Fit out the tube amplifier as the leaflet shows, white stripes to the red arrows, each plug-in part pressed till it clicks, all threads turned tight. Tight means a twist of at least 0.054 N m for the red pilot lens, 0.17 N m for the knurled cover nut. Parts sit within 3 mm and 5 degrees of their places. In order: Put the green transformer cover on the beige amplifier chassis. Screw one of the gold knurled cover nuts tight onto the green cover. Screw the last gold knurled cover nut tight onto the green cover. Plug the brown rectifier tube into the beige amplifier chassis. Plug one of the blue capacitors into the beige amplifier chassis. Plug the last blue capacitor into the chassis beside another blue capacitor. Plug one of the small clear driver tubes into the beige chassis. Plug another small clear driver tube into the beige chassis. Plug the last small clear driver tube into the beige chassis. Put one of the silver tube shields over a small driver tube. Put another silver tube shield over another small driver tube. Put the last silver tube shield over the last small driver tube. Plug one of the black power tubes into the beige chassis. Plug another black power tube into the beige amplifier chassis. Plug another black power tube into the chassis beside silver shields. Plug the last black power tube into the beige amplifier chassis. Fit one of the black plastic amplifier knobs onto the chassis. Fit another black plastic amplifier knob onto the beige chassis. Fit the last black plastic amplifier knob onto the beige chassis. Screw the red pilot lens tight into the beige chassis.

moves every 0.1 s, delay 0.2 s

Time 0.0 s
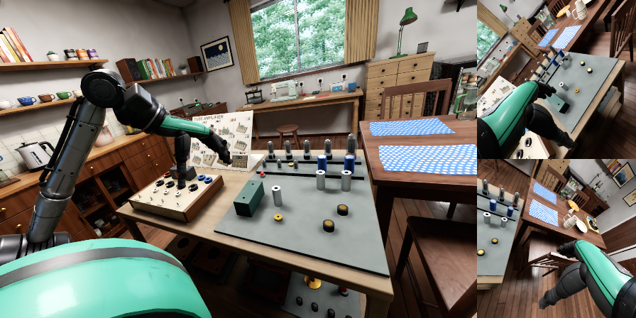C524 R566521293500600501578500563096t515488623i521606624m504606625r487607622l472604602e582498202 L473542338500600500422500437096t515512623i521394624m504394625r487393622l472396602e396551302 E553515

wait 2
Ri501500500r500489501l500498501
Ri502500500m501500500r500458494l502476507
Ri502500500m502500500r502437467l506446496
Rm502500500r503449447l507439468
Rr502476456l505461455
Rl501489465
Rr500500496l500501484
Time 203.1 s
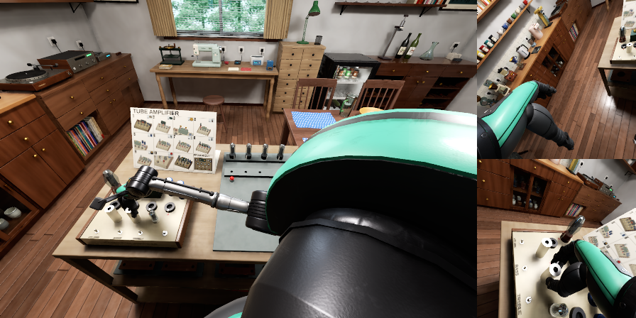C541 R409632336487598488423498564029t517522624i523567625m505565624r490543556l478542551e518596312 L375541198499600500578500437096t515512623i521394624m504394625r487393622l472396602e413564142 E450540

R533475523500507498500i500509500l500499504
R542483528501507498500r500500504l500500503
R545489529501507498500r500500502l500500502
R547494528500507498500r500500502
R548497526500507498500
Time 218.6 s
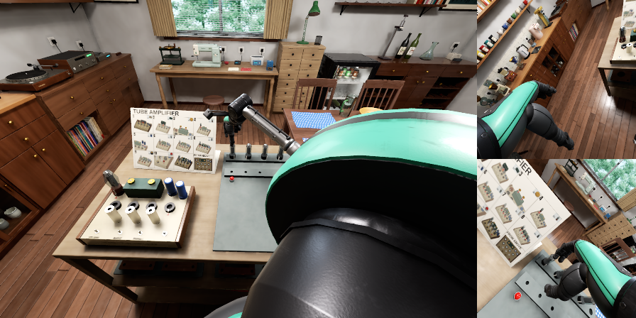C541 R495612413501600499476501597056t515511624i524582625m506582625r490541566l479539560e557579327 L375542198499600500578500437096t515512623i521394624m504394625r487393622l472396602e413564142 E450540

R533521536
R527524530
R521525524501500500500
R513524515
R506520507
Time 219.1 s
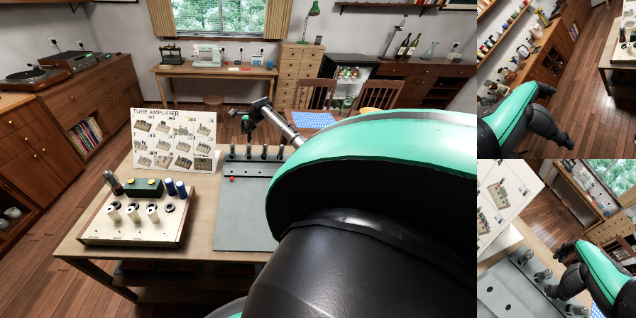C541 R511623431500600499476501597056t515511624i524582625m506582625r490541566l479539560e552576332 L375542198499600500578500437096t515512623i521394624m504394625r487393622l472396602e413564142 E450540

R501512502
hold
hold
R500500499
hold
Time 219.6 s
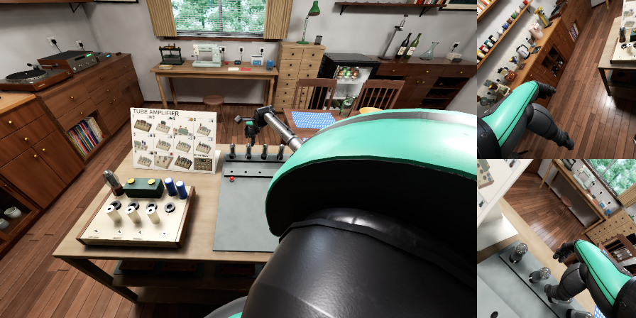C541 R514630435500600500476500597056t515511624i524582625m506582625r490541566l479539560e550576332 L375542198499600500578500437096t515512623i521394624m504394625r487393622l472396602e413564142 E450540

R500500500t500503500i500497500m500497500
R498503500t500505500i500495500m500495500
R497507500t500505500i500495500
R498512500t500505500i500495500m500495500
R499516499t500504500i500495500m500495500
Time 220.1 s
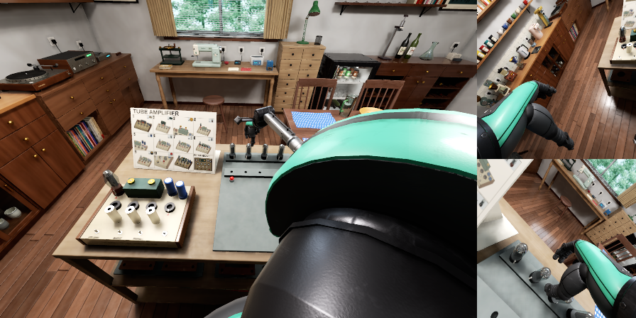C541 R513631435500600500476500597049t515514624i524578625m506579625r490541566l479539560e549577332 L375542198499600500578500437096t515512623i521394624m504394625r487393622l472396602e413564142 E450540

R499519499t500504500i500495500m500495500
R500518500t500504500i500495500m500495500
R501514500i500495500m500495500
R500509500t500504500i500495500m500495500
R500504500t500504500i500495500m500495500
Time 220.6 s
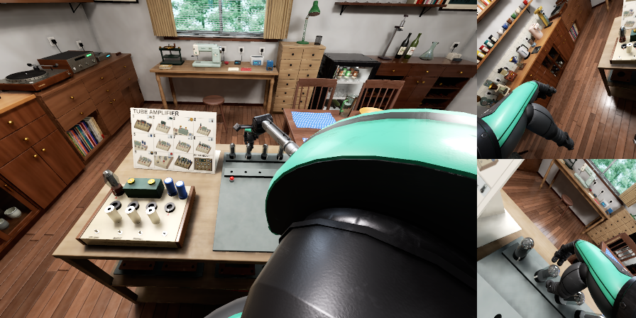C541 R513640434500600500475500597036t515520624i524571625m506571625r490541566l479539560e546578332 L375542198499600500578500437096t515512623i521394624m504394625r487393622l472396602e413564142 E450540

Rt500504500i500495500m500495500
Rt500504500i500495500m500495500
R500499500t500504500i500497500m500495500
Rt500501500m500499500
R500499500t501515496i499493497m500495497r500500498l500500498
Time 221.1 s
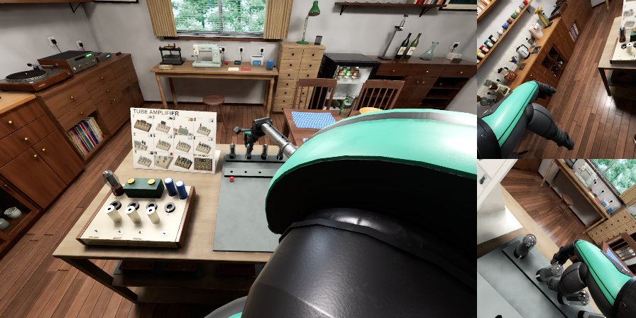C541 R513642434500600500475500597025t515524624i524564626m506564625r490541566l479539560e545578332 L375542198499600500578500437096t515512623i521394624m504394625r487393622l472396602e413564142 E450540

R500496500t503528490i498486495m499489494r500500497l500500497
R500491500t504536485i497482493m499484492
R500486500r500500497l501500497
R499481499i497480493m500484493r500500497
R496476495500498500500t503530489i498482494m500485494l501501498
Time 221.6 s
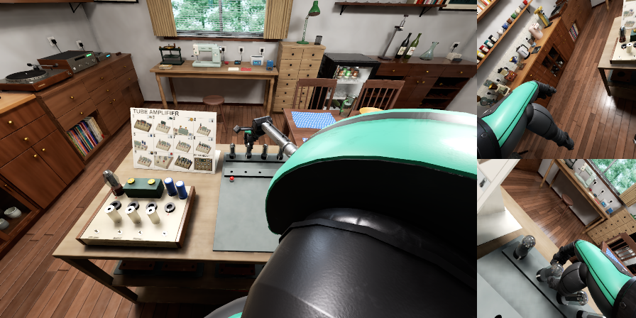C541 R513639434500600500476500597021t515527624i523564625m506563624r491540564l479539557e547578332 L375542198499600500578500437096t515512623i521394624m504394625r487393622l472396602e413564142 E450540

R492472490500497500500t502523492i498485495m500489495r499500497l500500498
R484472480499496500500t502525492i498484495m499488495l500500498
R476473471499495501500t503529489i497483494m499486494r500500497l500500498
R470474466499494501500t503532487i497481493m499484493r500501497l500501498e517502492
R466477464499494500500t504534486i497481493e512502494
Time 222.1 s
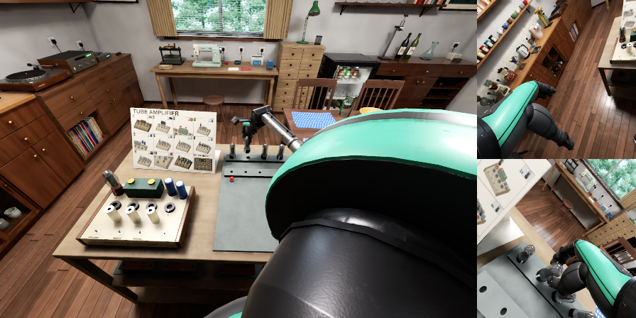C541 R508626428500600500471500596022t515527624i524564626m506563625r490540560l479539554e555578329 L375542198499600500578500437096t515512623i521394624m504394625r487393622l472396602e413564142 E450540

R463481463499494500500l500501499e505503495
R461483464499494500500r500501499l500501499
R460485465499493500500
R459487464499493501500
R458488465499494501500r499501499l500501500
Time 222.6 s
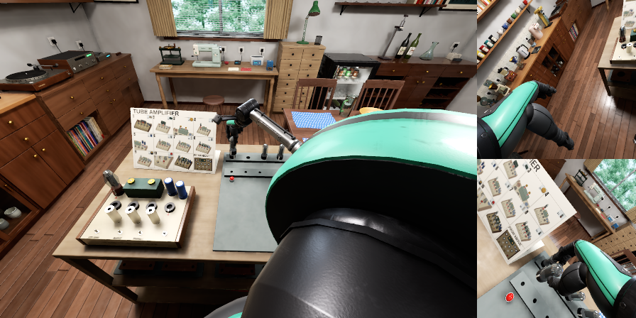C541 R489615409501600501461500592021t515527624i525563626m505563625r490541557l478541551e558580326 L375542198499600500578500437096t515512623i521394624m504394625r487393622l472396602e413564142 E450540

R458489466499494500500
R457490468500494500500
R456491469500494500500
R455492469499494500500
R454493470499494501500
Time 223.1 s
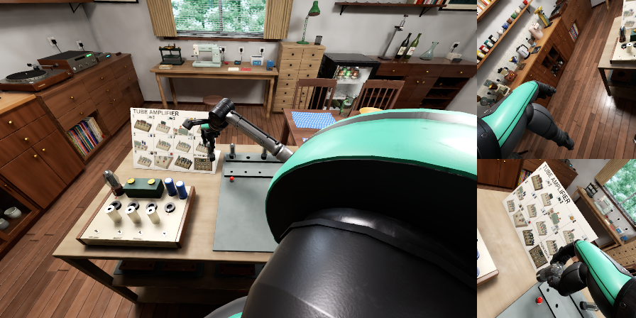C541 R467609390500600501450500587021t515527624i525563626m505563625r489542556l478542551e548584327 L375542198499600500578500437096t515512623i521394624m504394625r487393622l472396602e413564142 E450540

R454495471500494501500t503534486i496480492r500501500
R453496472500494501500t502527490i497484494m500488495r500501499l500500499
R452497473499494500500t502524492i497485495m501489496
R452498474499494500500
R452499475500494501500
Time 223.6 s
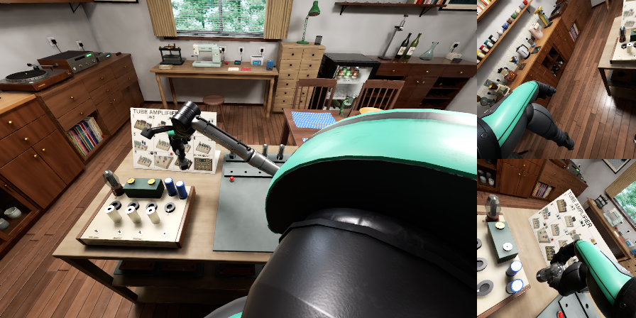C541 R441606374500600500441500581021t515527624i524563626m505563625r490543556l478542551e530586327 L375542198499600500578500437096t515512623i521394624m504394625r487393622l472396602e413564142 E450540

R451501476500494501500t502528490i497483494m499487494
R451503478500494500500t503531488i497482493m499486493
R450504479500494500500t504534486i497480492m499484492l501500501
R450508480500495501500
R450511482501495501500
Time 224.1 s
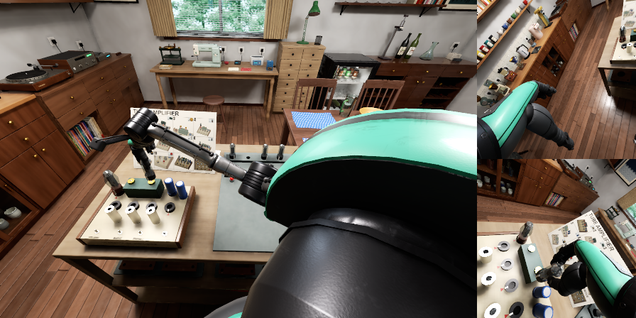C541 R415606361501600499432501573021t515527624i523563626m507563625r490543555l478542550e508584323 L375542198499600500578500437096t515512623i521394624m504394625r487393622l472396602e413564142 E450540

R452516484501494501500
R455520486500494501500
R464525490500495501500
R474527494500496501500
R486525497
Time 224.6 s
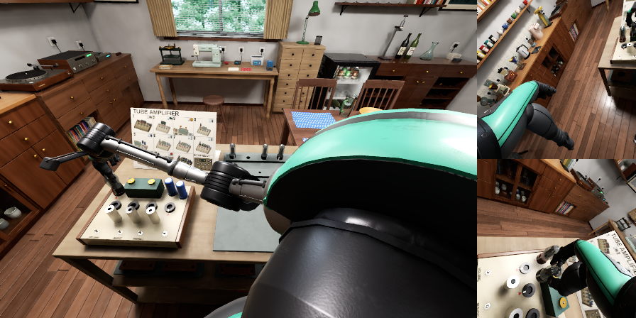C541 R389614351501600499425501566021t515527624i524563625m507563625r490543555l478542551e488576315 L375542198499600500578500437096t515512623i521394624m504394625r487393622l472396602e413564142 E450540

R495519500500499501500
R500512501
Rt504531488i497482493m498486494
R500500500501500501500t503524492i498486495m498489496
hold
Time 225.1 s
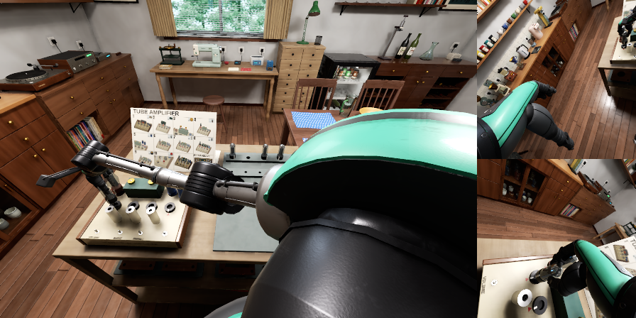C541 R383624350500600499423501563021t515527624i524563625m507563625r490543555l478542551e484575312 L375542198499600500578500437096t515512623i521394624m504394625r487393622l472396602e413564142 E450540

hold
Rt502525492
R500502500500498500500
R500504499500495500500
R500505499499494500500
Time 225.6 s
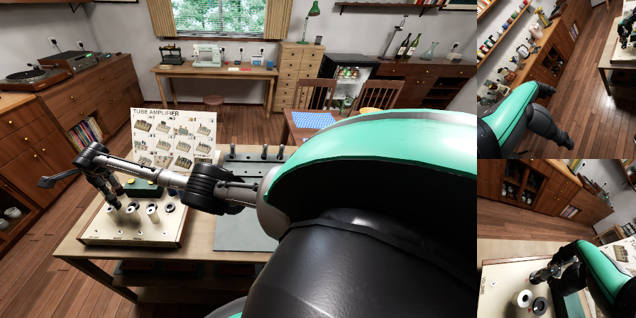C541 R383624350500600500422500563021t515527624i524563625m506563625r490543555l478542551e485575312 L375542198499600500578500437096t515512623i521394624m504394625r487393622l472396602e413564142 E450540

R500505499499495500500
R499504500
R500505500
R500504499
R500505499
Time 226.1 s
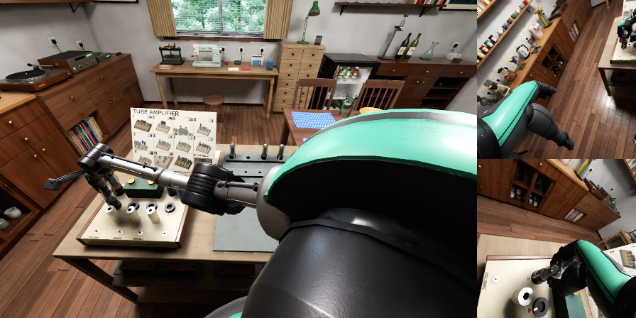C541 R383627350500600499418500557021t515526624i524563625m506563625r490543555l478542551e485575312 L375542198499600500578500437096t515512623i521394624m504394625r487393622l472396602e413564142 E450540

R500505500
R501505500
R500504500
R500505500t503527491i497485495m500489495
R501507500t503530489i497483494m500487494
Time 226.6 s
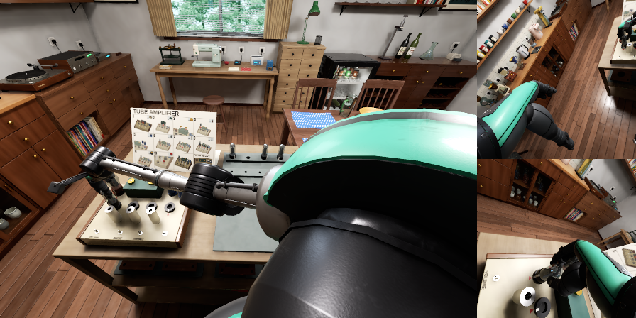C541 R383630350500600499418500557021t515526624i524563625m506562625r490543555l478542551e484575311 L375542198499600500578500437096t515512623i521394624m504394625r487393622l472396602e413564142 E450540

R501509500t504534487i496481493m500486493
R501511500t504535485m500485493
R502513500
R502514501
R502515501
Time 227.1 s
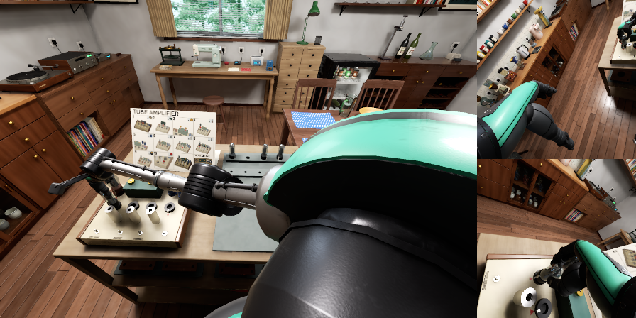C541 R382630350499600500418499557021t515527624i523563625m507562625r490543555l478542551e483575311 L375542198499600500578501437096t515512623i521394624m504394625r487393622l472396602e413564143 E450540

hold
hold
hold
R502508500t502522493i499489496m499491496
R502502500t500504499i500498499m500498499
R501501500t500499500i500501500m500501500
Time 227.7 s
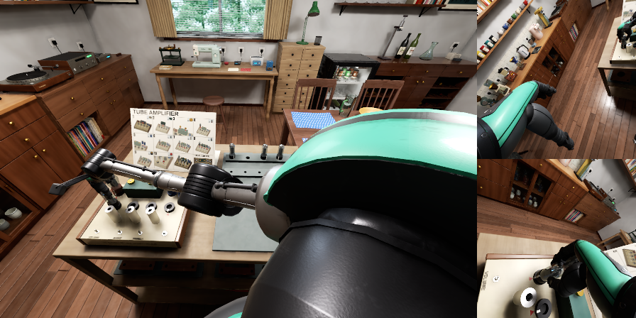C541 R382631350499600500418499557021t515527624i523563625m507562624r490543555l478542551e483575311 L375542198499600500578501437096t515512623i521394624m504394625r487393622l472396602e413564143 E450540

R501499500t500498500i499501500
R501492499t500499500i499502500m500502500
R501483500t500498500i500502500m500502500
R502473501500501500500t500494500i500508500m500508500r500498502l500499502
R506467503500502500500t500490500i501514499m500514500r500499504
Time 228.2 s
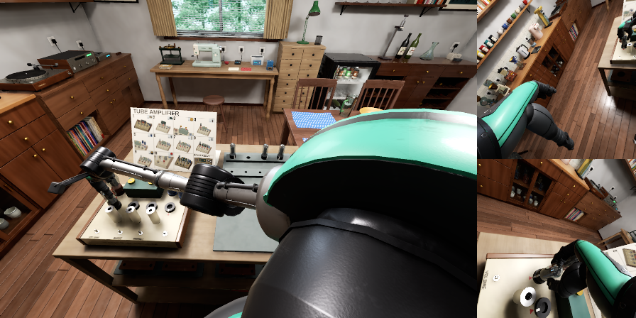C541 R383628350500600499418500557027t515524624i522566625m507565625r490543555l478542551e485575312 L375542198499600500578500437096t515512623i521394624m504394625r487393622l472396602e413564142 E450540

R519468509500505500500t500489501i501515500m500515501r500498507l501498505e518505516
R533472516500507500500i501509500l501499503
R543479521500508500500r500499503l501498504
R547485523500508499500r500500502l501498503
R548490523500509499500m499501500r500500502
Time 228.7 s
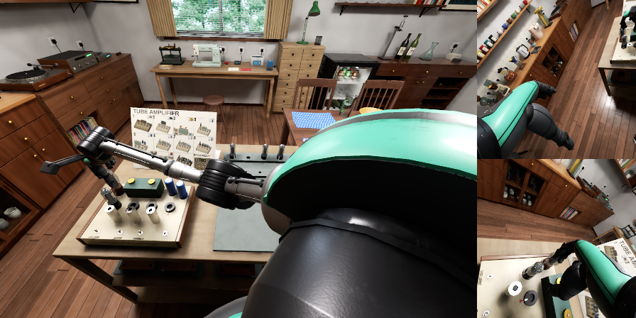C541 R393612355499600500423499563055t515512625i524582625m507581626r490541562l479540555e497579320 L375542198499600500578500437096t515512623i521394624m504394625r487393622l472396602e413564142 E450540

R548492523499509499500r500500502l500500502
R549494523499508499500r500500502
R549495524500508499500
R549496524500509499500l500501501
R549497524500509500500
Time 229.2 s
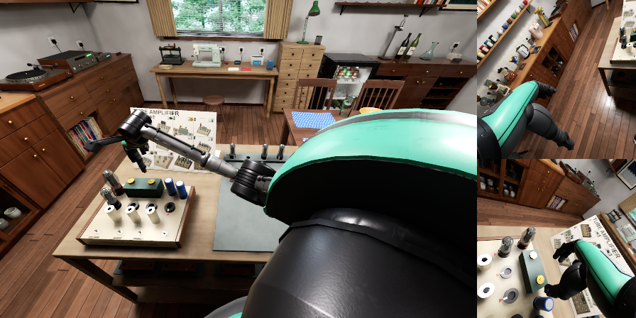C541 R422607368499600500435499576056t515511625i524582625m506583626r490541565l479539559e516584325 L375541198499600500578500437096t515512623i521394624m504394625r487393622l472396602e413564142 E450540

R549498523500509500500
R549499523499508499500
R548500523499508499500
R548500523500509499500e535495503
R549500523500509499500
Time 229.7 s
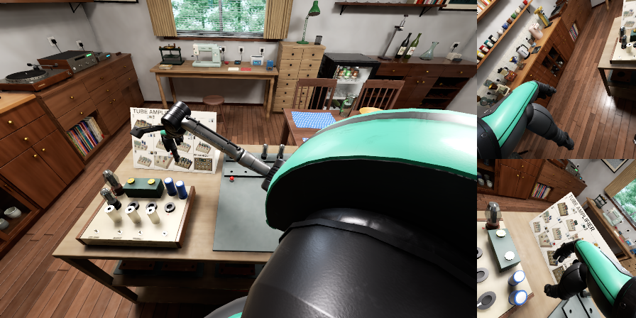C541 R445606380499600500447500585056t515511625i524582625m506583626r490541566l478539560e535585327 L375541198499600500578500437096t515512623i521394624m504394625r487393622l472396602e413564142 E450540

R549501523500508500500
R548501523500508500500
R548502523500509499500
R547503523500509499500
R548503523500508500500
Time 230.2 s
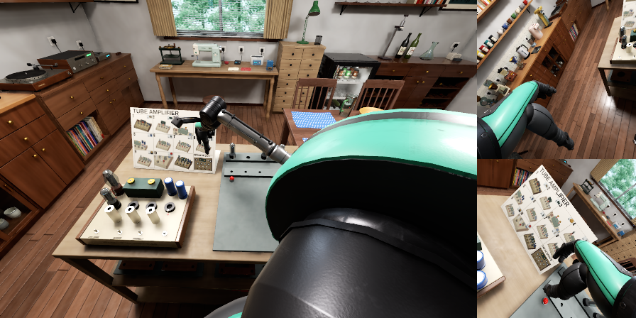C541 R472607393499600500461500592056t515511625i524582625m506583626r490541566l478539560e553582327 L375541198499600500578500437096t515512623i521394624m504394625r487393622l472396602e413564142 E450540

R548504523500508500500
R548504523500509499500
R548505523500509499500
R548506523500508499500
R548507523500508499500
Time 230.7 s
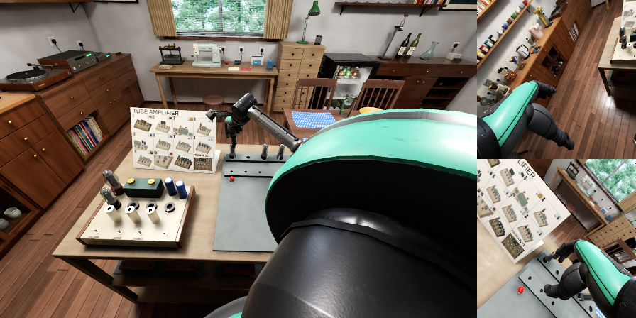C541 R498609406499600500477500597056t515511625i524582625m506583626r490541566l478539560e564579323 L375541198499600500578500437096t515512623i521394624m504394625r487393622l472396602e413564142 E450540

R548507523501509500500
R547508522501509500500
R547510522500509499500e507494499
R547511522500509499500
R547512522501508500500
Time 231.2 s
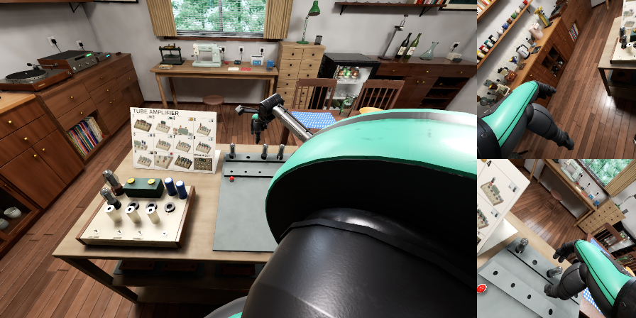C541 R524614418499600500493500600056t515511625i524582625m506583626r490541566l478539560e569577322 L375541198499600500578500437096t515512623i521394624m504394625r487393622l472396602e413564142 E450540

R546515522501508500500
R544517521500509499500
R537519518500508499500
R529520514501506499500
R519520509501504499500
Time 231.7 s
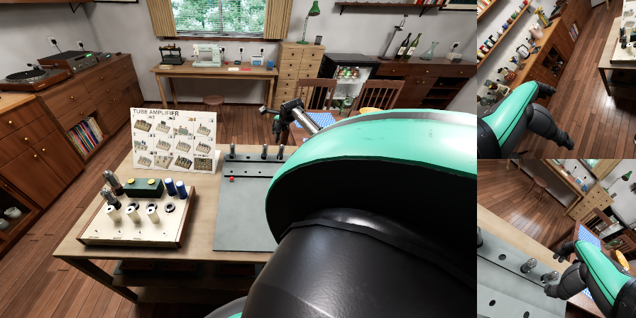C541 R548622430499600499509501600056t515511625i524582625m506583626r490541566l478539560e568575325 L375542198499600500578500437096t515512623i521394624m504394625r487393622l472396602e413564142 E450540

R510517505501503499500
R503510502
hold
hold
hold
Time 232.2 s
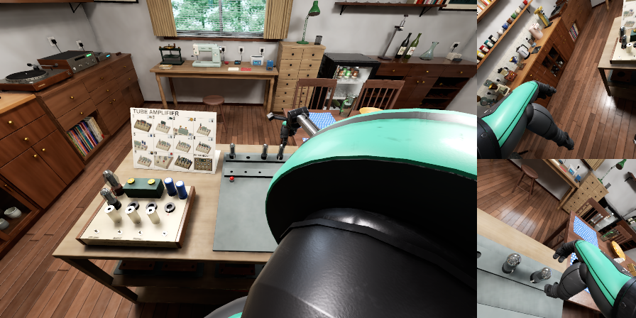C541 R556630434500600500514500599056t515511625i524582625m506583626r490541566l478539560e566575326 L375542198499600500578500437096t515512623i521394624m504394625r487393622l472396602e413564142 E450540

R500503500t500502500i500497500m500497500
R500508501t500504500i500495500m500495500
R500513501t500504500i500495500m500495500
R500517500t500504500i500495500m500494500
R500519500t500504500i500495500m500494500
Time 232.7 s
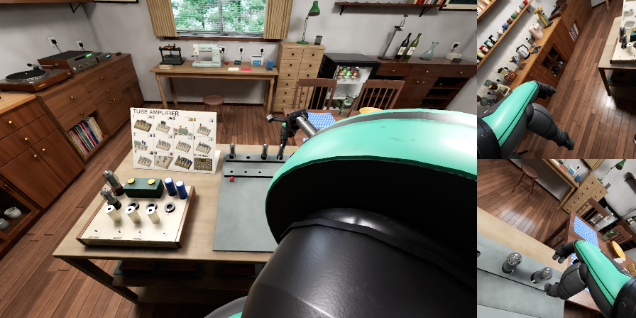C541 R556634434500600500514500599049t515514625i524578625m506578626r490541566l478539560e564576326 L375542198499600500578500437096t515512623i521394624m504394625r487393622l472396602e413564142 E450540

R501519500t500504500i500495500m500494500
R501514500t500505500i500495500m500494500
R500509500t500505500i500495500m500494500
R500504500t500505500i500495500m500494500
Rt500505500i500495500m500494500
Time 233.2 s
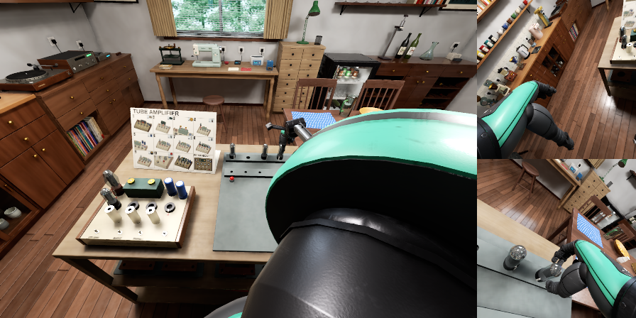C541 R556642434500600500514500599035t515520625i524570625m506569626r490541566l478539560e561577327 L375542198499600500578500437096t515512623i521394624m504394625r487393622l472396602e413564142 E450540

Rt500506500i500495500m500494500
Rt500506500i500495500m500494500
Rt500501500i500494500m500499500
Rt501509498i499496499m500496498l501500499
Rt502524493i498491497m500490495r500500498l501500498
